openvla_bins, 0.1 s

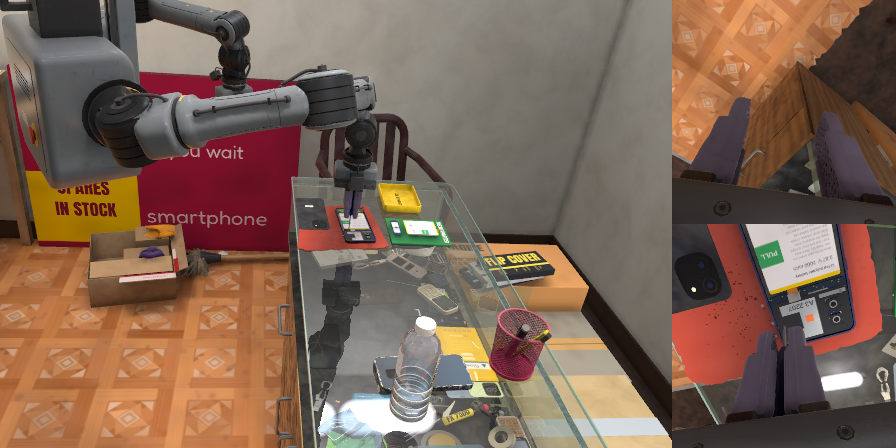R 35 -29 1442, -9 86 50, 99 6 9, 9. L -295 -275 1746, -9 86 50, 82 -22 53, 50. Base. Camera 1723, 9 -86 -50

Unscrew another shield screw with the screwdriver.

130 128 128 124 166 149 0 128 128 128 128 128 128 136 128 128 128
